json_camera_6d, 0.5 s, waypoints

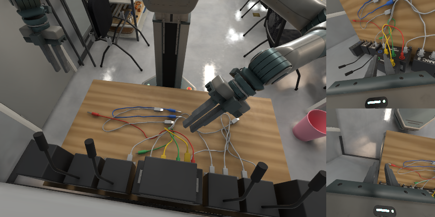R -420 -166 676, -2 66 75, 99 11 -7, 30. L 86 54 514, -66 60 46, 75 50 43, 22. Base. Camera 693, 0 -52 -85
{"right": {"position": [-0.420, -0.166, 0.676], "rotation": [0.129, -0.744, 0.656, 0.991, 0.110, -0.070], "gripper": 0.030}, "left": {"position": [0.086, 0.054, 0.514], "rotation": [-0.031, -0.629, 0.777, 0.751, 0.498, 0.433], "gripper": 0.022}, "base": [0.000, 0.000, 0.000]}

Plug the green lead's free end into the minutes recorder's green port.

{"right": {"position": [-0.421, -0.167, 0.676], "rotation": [0.129, -0.744, 0.656, 0.991, 0.109, -0.071], "gripper": 0.030}, "left": {"position": [0.019, 0.039, 0.519], "rotation": [0.488, -0.452, 0.747, 0.813, 0.546, -0.201], "gripper": 0.022}, "base": [0.000, 0.000, 0.000]}
